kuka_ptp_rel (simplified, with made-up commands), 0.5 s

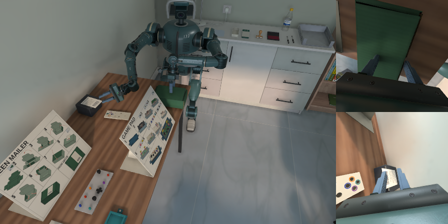R joints 94 11 -122 41 43 -81 27, 727 -335 134, 48 -83 -29, -4 -35 94, 28. L joints 92 22 -88 101 83 -92 -9, 454 40 81, 17 2 -98, -98 -3 -17, 68. Torso joints 264. Base. Camera 1690 354 1048, -71 -20 -68, -26 97 -1

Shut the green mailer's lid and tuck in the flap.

R: PTP_REL {A1 0.21, A2 0.31, A3 -0.05, A4 0.78, A5 -0.09, A6 -0.29, A7 0.38}
L: PTP_REL {A1 -0.44, A2 -1.80, A3 3.20, A4 -7.99, A5 10.21, A6 -4.59, A7 -5.75}
L: GRIP(78.8)
SET_torso({t1 1.0})
